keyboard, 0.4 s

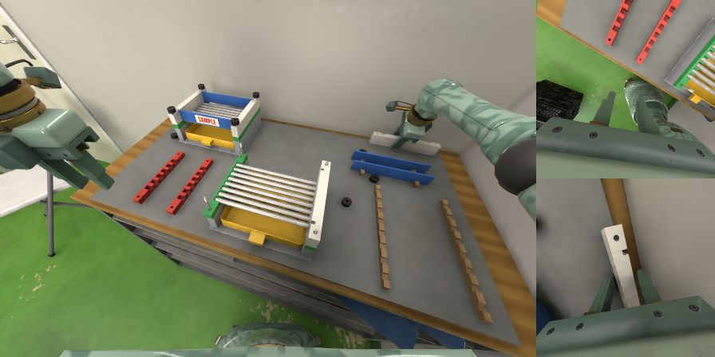R 473 414 533, 12 93 34, 31 -36 88, 40. L -301 236 192, 0 100 1, 100 0 -2, 36. Base. Head 0 50. Camera 456, 0 77 64, 100 0 0

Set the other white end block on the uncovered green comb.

R> x32 B 0 0 -0.1
